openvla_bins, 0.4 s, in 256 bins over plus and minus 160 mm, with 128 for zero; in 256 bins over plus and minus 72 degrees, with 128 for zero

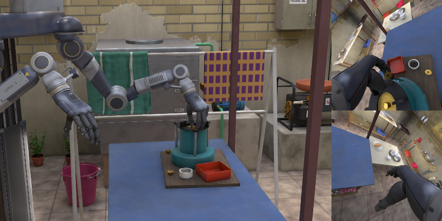R -251 77 1289, 0 97 26, 88 12 -46, 96, tips 15 -12 123, 21 106 124, 4 106 125, -13 107 122, -28 104 102. L 124 67 1818, 0 97 26, -61 -21 76, 18, tips 14 -30 124, 23 -63 126, 7 -62 125, -10 -40 62, -21 -40 56. Base. Camera 735, -1 -97 -26

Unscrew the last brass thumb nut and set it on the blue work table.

128 128 128 128 128 128 255 128 128 128 128 128 128 128 128 128 128 128 128 128 128 128 129 128 128 128 47 106 9 129 129 128 128 128 128 127 129 128 128 128 126 128 128 126 128 128 128
